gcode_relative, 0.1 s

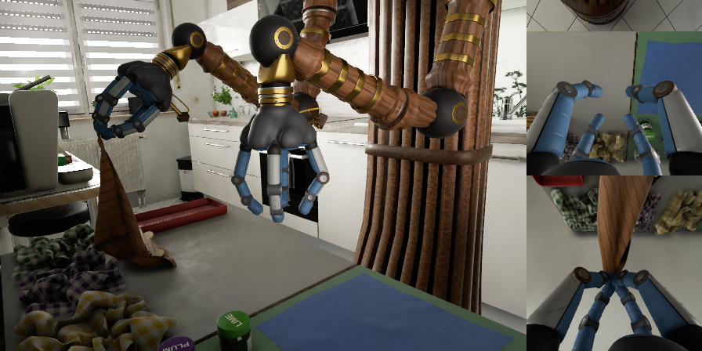R 820 -182 1047, 75 -1 -66, 47 70 54, 7, tips 0 -14 177, 7 -2 174, 1 13 175, -10 1 175. L 614 141 903, 0 0 -100, -70 71 0, 64, tips 0 42 179, 42 0 179, 0 -42 179, -42 0 179. Base. Camera 1007 630 1100, -58 -79 -22, -80 60 -5

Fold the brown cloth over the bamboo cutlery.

T1 G91 G1 X1.6 Y1.5 Z3.6 A0.1 B-0.6 C0.0 S0.0
T2 G91 G1 X0.0 Y0.0 Z0.0 A0.0 B0.0 C0.0 S64.7
